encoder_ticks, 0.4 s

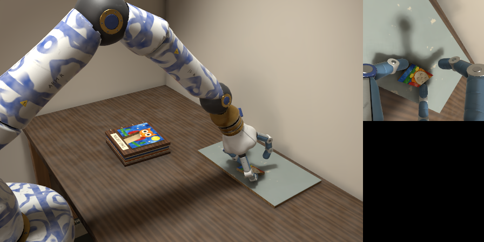R joints 1 46 -3 90 -11 14 82, 703 -57 29, 50 -11 -86, 21 -95 24, 61, tips 0 -39 140, 33 19 140, -33 19 141. Torso joints 532. Base. Camera 67 -632 596, 50 73 -46, 83 -56 1
2064,2569,2016,3073,1918,2206,2976,61,0,-39,140,33,19,140,-33,19,141,532,0,0,2048

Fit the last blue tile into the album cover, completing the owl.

2077,2552,2034,3076,1890,2221,2997,62,0,-39,140,33,19,140,-35,19,141,533,0,0,2048
